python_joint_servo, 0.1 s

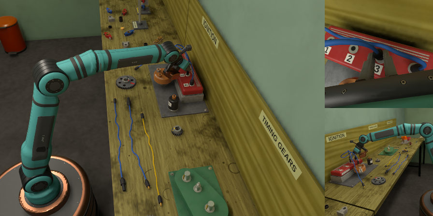R joints -20 16 83 12 39 163, 908 332 980, 58 34 -74, 50 -86 -1, 19. Camera 513 -836 1884, 16 69 -71, 98 -19 3
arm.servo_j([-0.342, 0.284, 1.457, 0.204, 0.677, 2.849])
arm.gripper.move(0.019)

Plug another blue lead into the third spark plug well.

arm.servo_j([-0.343, 0.290, 1.474, 0.204, 0.663, 2.846])
arm.gripper.move(0.000)
